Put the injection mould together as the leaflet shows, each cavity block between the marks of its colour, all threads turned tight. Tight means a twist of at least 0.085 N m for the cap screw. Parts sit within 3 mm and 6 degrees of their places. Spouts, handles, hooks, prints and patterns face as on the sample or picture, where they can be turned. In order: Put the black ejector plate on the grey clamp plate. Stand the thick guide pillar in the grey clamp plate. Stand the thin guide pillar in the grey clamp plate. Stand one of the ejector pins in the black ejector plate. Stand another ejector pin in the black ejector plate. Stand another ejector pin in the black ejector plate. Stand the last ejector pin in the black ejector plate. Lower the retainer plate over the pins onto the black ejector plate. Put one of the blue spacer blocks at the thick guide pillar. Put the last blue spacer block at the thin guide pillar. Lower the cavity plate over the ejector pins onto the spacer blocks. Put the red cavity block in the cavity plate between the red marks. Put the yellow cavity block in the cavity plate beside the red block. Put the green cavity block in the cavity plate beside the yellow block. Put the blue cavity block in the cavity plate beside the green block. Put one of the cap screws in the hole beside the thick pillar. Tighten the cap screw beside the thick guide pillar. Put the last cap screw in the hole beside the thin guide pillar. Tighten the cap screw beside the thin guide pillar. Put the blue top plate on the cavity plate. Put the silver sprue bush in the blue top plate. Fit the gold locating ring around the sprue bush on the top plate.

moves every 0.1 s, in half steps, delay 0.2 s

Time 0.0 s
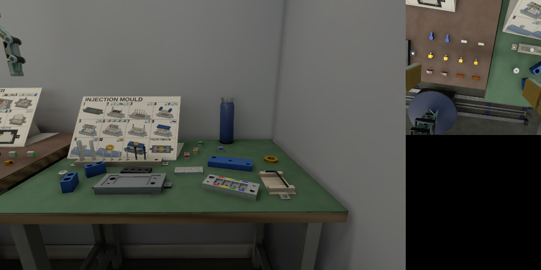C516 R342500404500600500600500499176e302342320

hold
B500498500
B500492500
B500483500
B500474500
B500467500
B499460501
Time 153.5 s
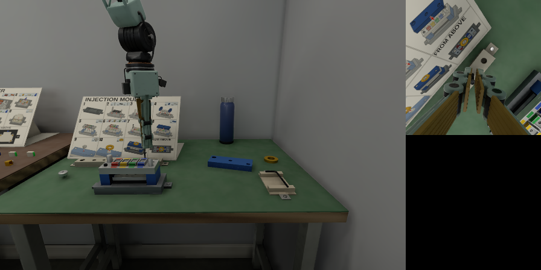C516 R451556420500600500549500413007e425377354

R501442496500494500500
R504422489500488500500
R512414469500480500500
R522420450500474500500
R530436432498472500500
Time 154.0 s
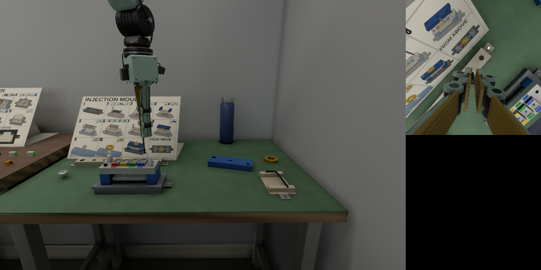C516 R452543418500600500554500416007e423370348

R535452418498472500500
R537472410498474500500
R538488405496474501500
R536508412496472501500
R532522423496472499500
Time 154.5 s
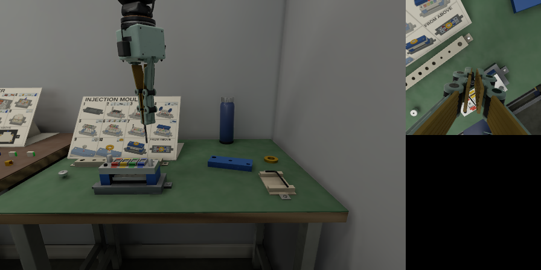C516 R461530395500600502575501434007e427353328

R521528446496478499500
R511528475496484499500
R503518493
R500508498
hold
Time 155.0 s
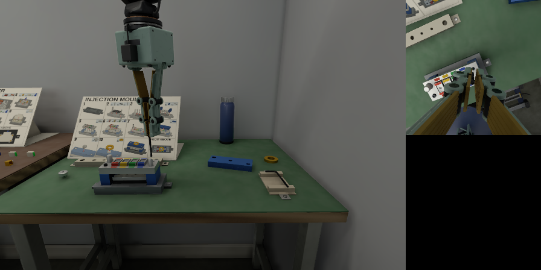C516 R466535383500600500586500448007e432353326

hold
R504504507
R507508515
R505512513
R501512504
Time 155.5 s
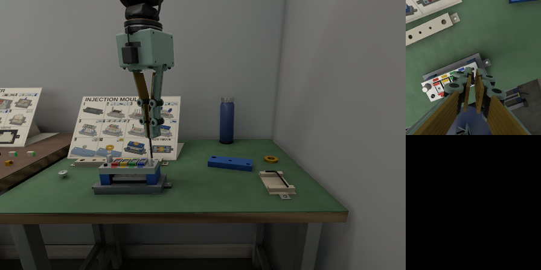C516 R466536384500600500586500448007e432354326

R500514500
R500520500502500500500
R500534500
R500546500502498500500
R500552500
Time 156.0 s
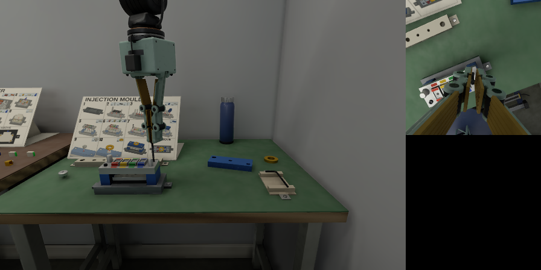C516 R467540385500600500586500448007e433357329

R500546500
R500530500500500500500
R500518500
R500508500
R500506500
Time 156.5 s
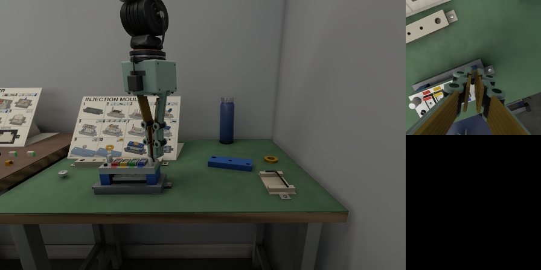C516 R467552385500600500586500449007e437364335

R500506500
R500504500500502500500
R502502500500514500500
R502502500500528500500
R502502500500536500500
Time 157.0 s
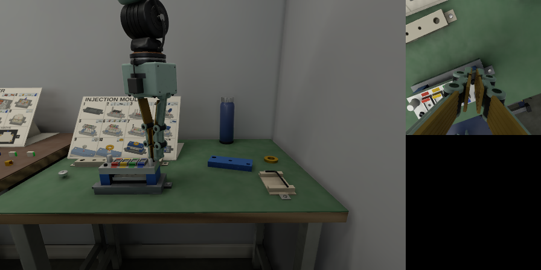C516 R467553385500600500584500446007e438365336

R502502500500536500500
R502502500500536498500
R502502500500536498500
R502502498500536500500
R502502498500532500500
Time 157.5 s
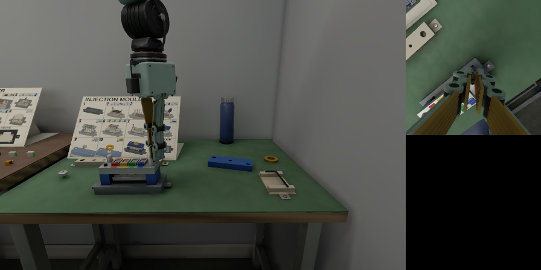C516 R468553385501600500562499421007e438365336

R500502500500520500500
R500502500500508500500
hold
hold
R498502502500500500509
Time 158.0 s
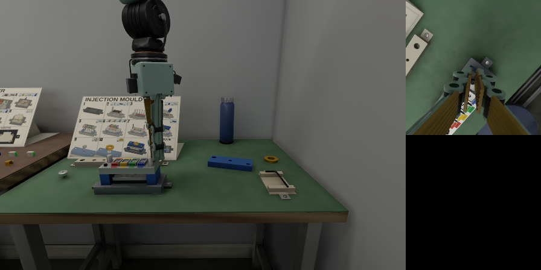C516 R468553384500600500549500413007e438365335

hold
R500502500
hold
hold
hold
R500484500
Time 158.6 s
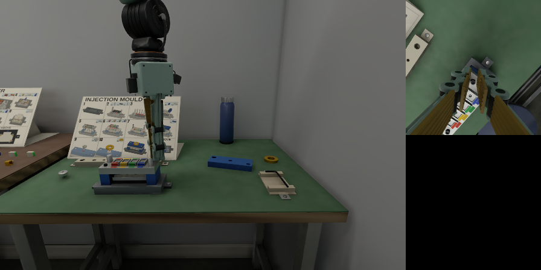C516 R468553384500600500549500413015e438365335

R500468498500502500500
R494464493500514500500
R489478488500528500539
R485490487500534500500
R484494485500534500500
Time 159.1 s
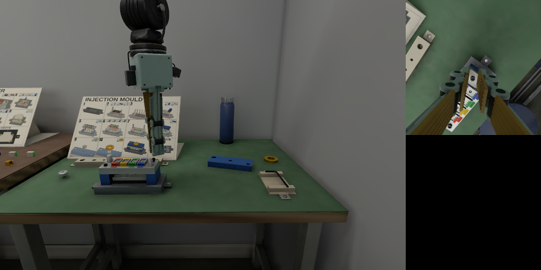C516 R467547384500600500545500411016e436361332

R487498487500534500500
R487500487498536500500
R484504485498536500500
R487510487500532500500
R492520492500520502500
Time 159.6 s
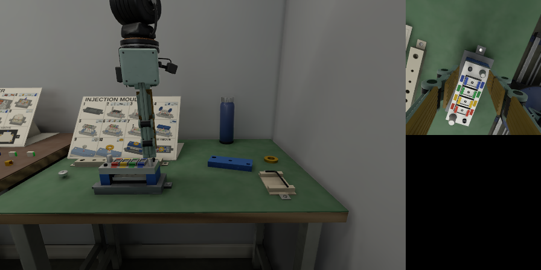C516 R464546380501600500514500401055e434358330

R497526497
R500528498
R499522496
R500512490
R503506485
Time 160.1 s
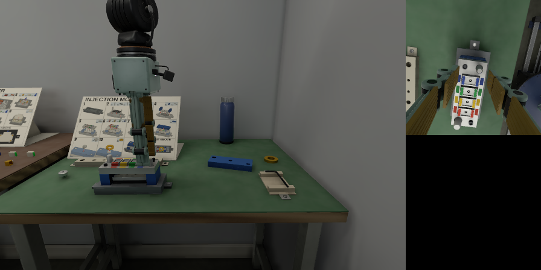C516 R462552378500600500498500400055e436361333

R516500488
R527500492
R535500492
R533498493
R521496502
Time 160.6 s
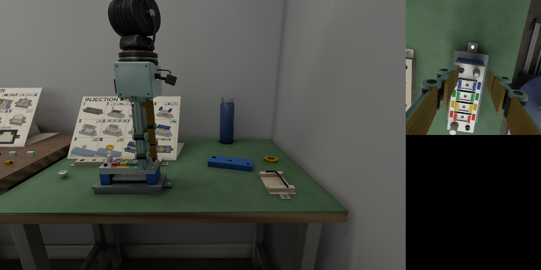C516 R465553377500600501499501400056e439362332

R506494509
R490494508
R475500506
R466502501
R469502497
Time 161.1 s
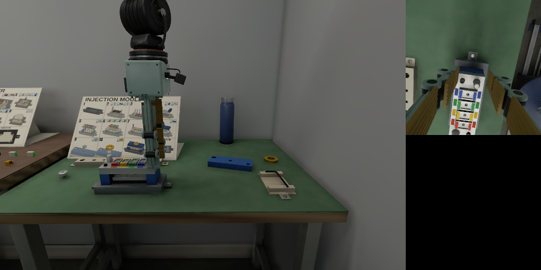C516 R467552378499600500498500400055e438362333

R481502490
R497504486500500500500
R514502489
R526502490
R535502492
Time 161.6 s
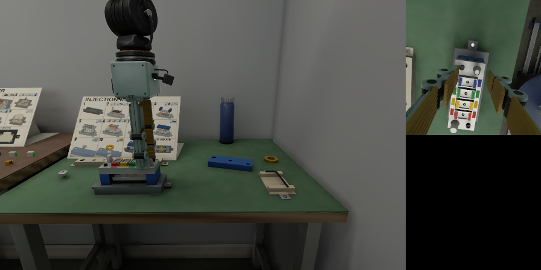C516 R462553377501600501499501400056e436361333

R533500493
R523498501
R508496508
R490496508
R473498506
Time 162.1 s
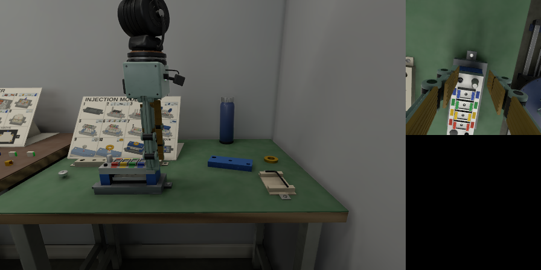C516 R469553377499600500499500400055e440363332

R466500501
R471502496
R483504489
R497504484
R514502489
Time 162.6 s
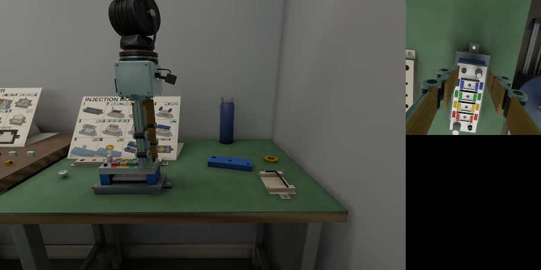C516 R463553378500600500499500400056e436362333

R527502492
R535500492
R535500492
R523498501
R508496508
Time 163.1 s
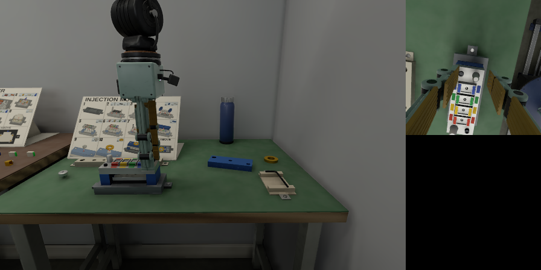C516 R467553377500600501499501400056e440363332

R488494509
R473498506
R467502501
R471504496
R481502490
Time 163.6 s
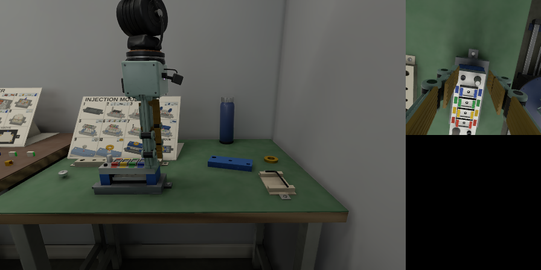C516 R465553378500600500499500400055e437362333

R495502485
R514502489
R527502492
R537502492
R536502494
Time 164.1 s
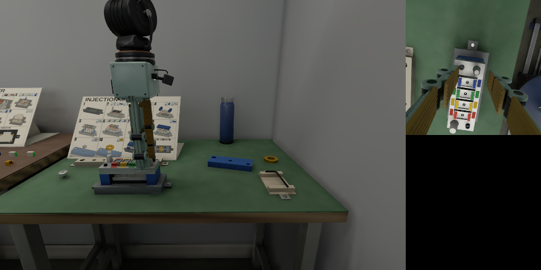C516 R463553377500600501500501400056e437362333

R525502501
R508500508
R488498511
R473498506
R467500499
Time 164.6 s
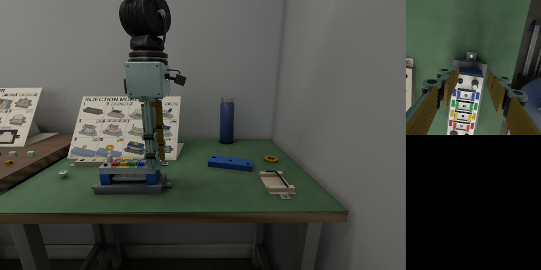C516 R469553378500600500499500400055e440363332

R471502496
R482504492
R495504487
R514502489
R527502492
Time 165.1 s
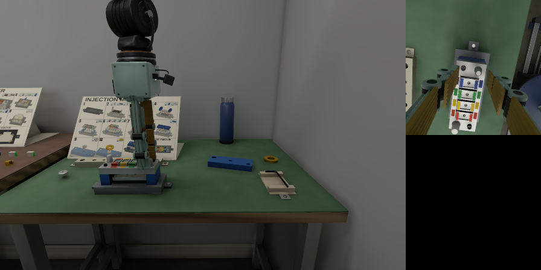C516 R462553377501600500499500400055e436362334

R537502492
R536502494
R523500501
R508498508
R490496508
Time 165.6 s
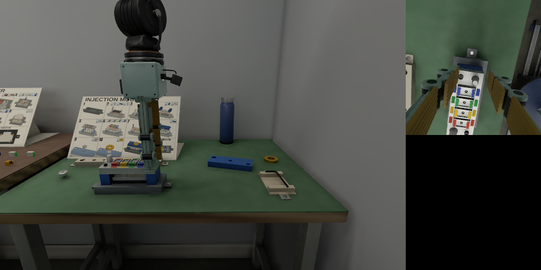C516 R467553377500600501499501400056e440362332

R475498506
R466500501
R469504499
R481504490
R497502484
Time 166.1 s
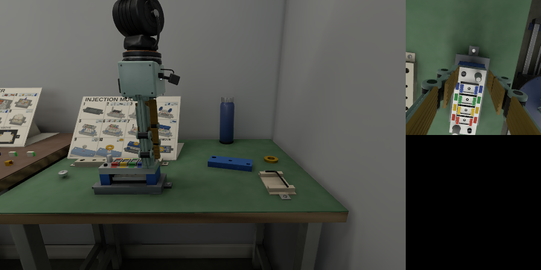C516 R463553378500600500499500400055e436362334

R516500488
R527500492
R535502492
R537502492
R527502492
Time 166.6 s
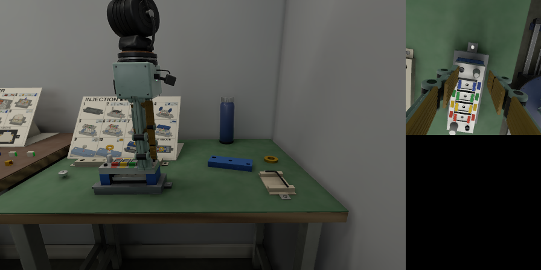C516 R464553377500600501500501400056e439362332

hold
hold
hold
R504498501
R504492509
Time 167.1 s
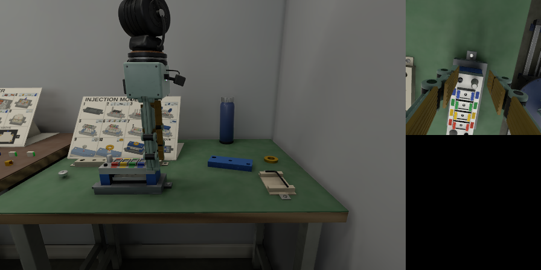C516 R468553377499600501499501400056e440363332

R504476509
R500464508498498498500
R495470515500484500500
R492486528500470500460
R491498535500462500500
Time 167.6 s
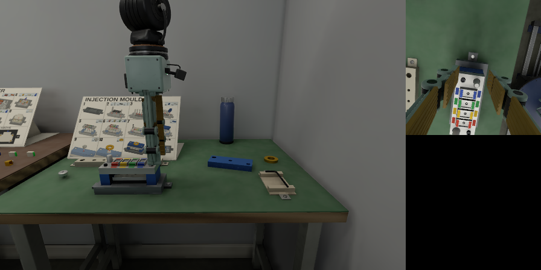C516 R469548378500600500500500400055e438360330

R491502533500458500500
R494502520500444500500
R498502509500428500500
R500500500500420500500
R500500500500418500500
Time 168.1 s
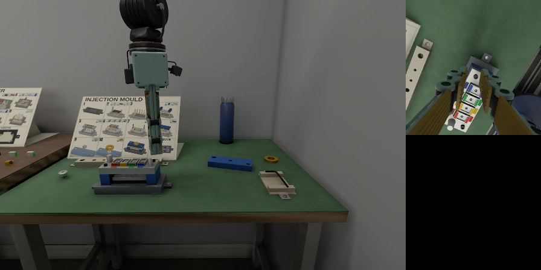C516 R467547386500600499543499410015e436362333

R500502500500424500500
R500512500500452500500
R500524500
R500528500
R500524498
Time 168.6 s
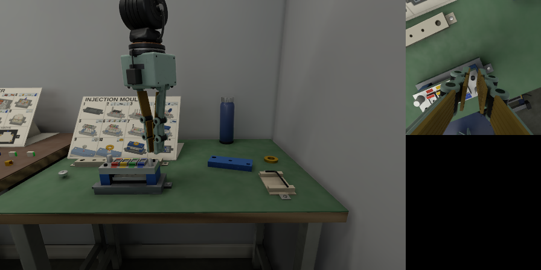C516 R467549386500600499586499449015e436363335

R500516500
R500510500
hold
hold
R500500500500500500492
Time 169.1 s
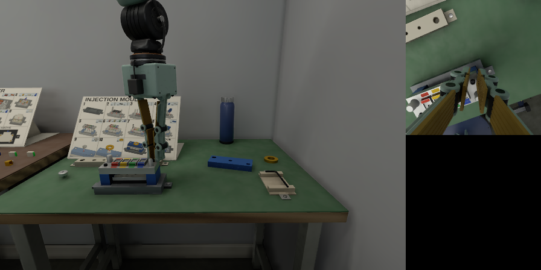C516 R467553385500600499586499449015e437366337

hold
hold
R500500500
hold
R500500500502500500497
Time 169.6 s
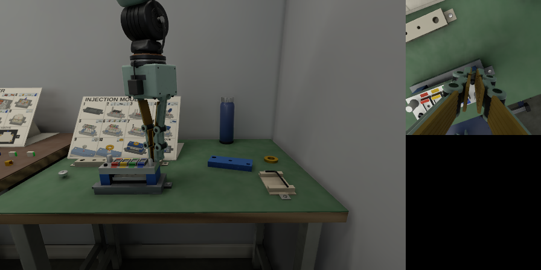C516 R467554385500600499586499449008e438366337

R500500500502502500500
R502500500500516500500
R502500500500532502500
R503500497500538502500
R503500497500540500500
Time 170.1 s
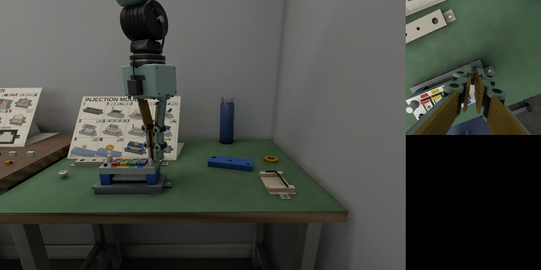C516 R467554385500600500582500443007e438366336

R502500498500538498500
R502500498500534500500
R502500498500530500500
R502500498500526500500
R500500500498520500500
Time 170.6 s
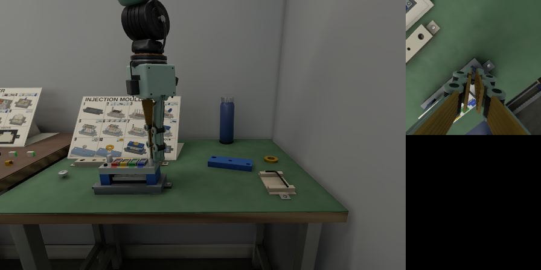C516 R468554385500600500559500419007e439365336

R500500500500514500500
R500500500500508500500
hold
hold
R500500500500502500507
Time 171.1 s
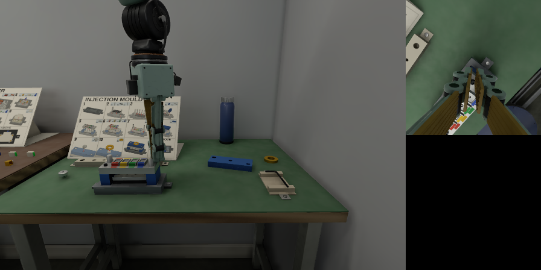C516 R468554384500600500549500413007e439365336

hold
hold
hold
hold
hold
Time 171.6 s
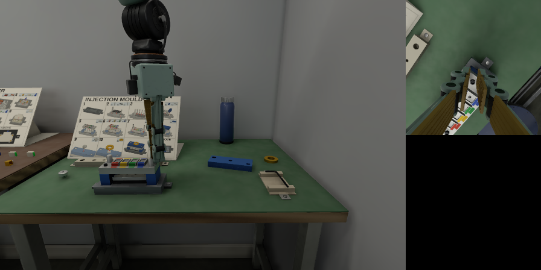C516 R468554384500600500549500413014e439365336

R502488502
R510476506500502500500
R535472519500508500500
R565480533500516500540
R585492541498524500540
R592500545500532500540
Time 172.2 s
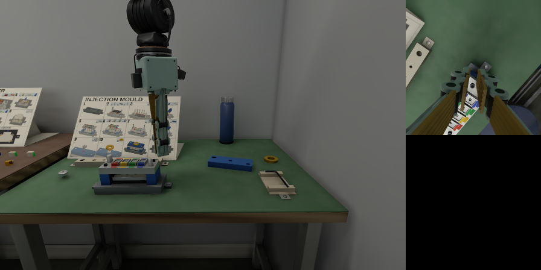C516 R475549388500600500543500410014e441365334

R595508549502536500540
R596510546502536498531
R594514547502536498500
R594520547501536496500
R594526547503536495500
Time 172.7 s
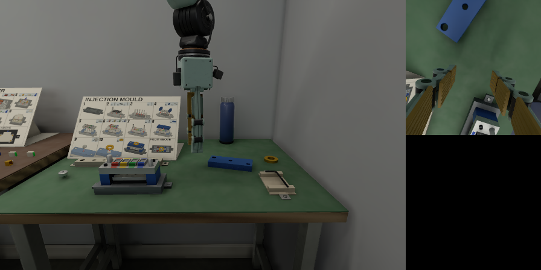C516 R499550400498600498513499401069e454378338

R592530547503536495500
R585538543503536495500
R572546537503534495500
R548546524503528495500
R525536513505520495500
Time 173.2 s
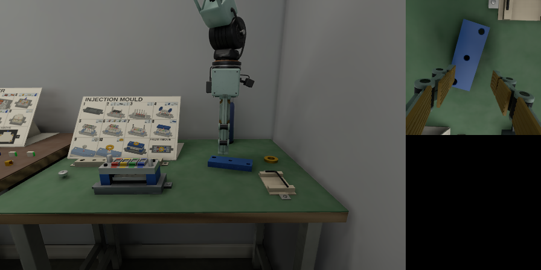C516 R522558412498600498480498402069e467397344

R507518505505510495500
R500506500503504497500
R498500500
hold
hold
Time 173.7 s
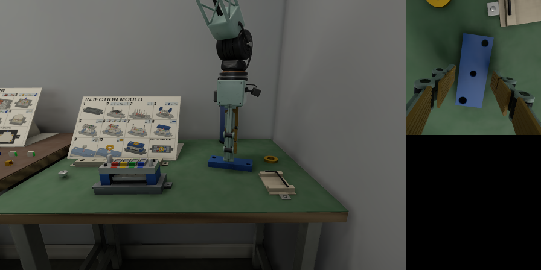C516 R525563413499600499471499404069e469402345

hold
R500508500
R500518500
R500530500
R500536500
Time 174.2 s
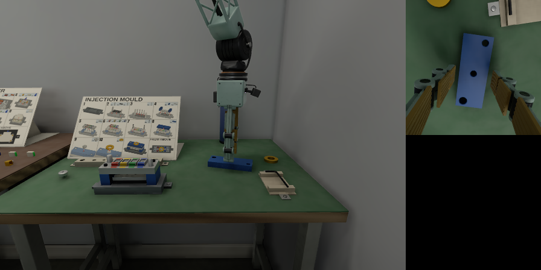C516 R525565413500600500471500404069e469402345

R500528500
R500516500
R500504500
hold
hold
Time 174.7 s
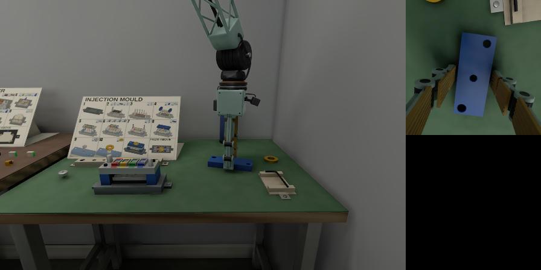C516 R525571413500600500471500404069e470406346

R500498500500500500484
hold
hold
hold
hold
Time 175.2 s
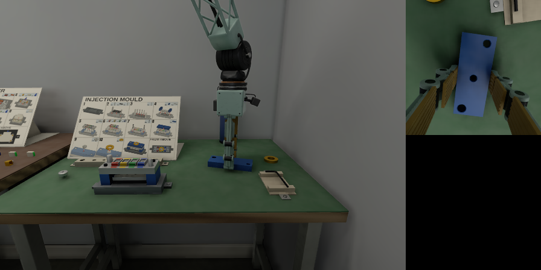C516 R525571413500600500471500404057e470406346

hold
R500500500500500500495
hold
hold
R500486500500498500500
R498466500500496500500
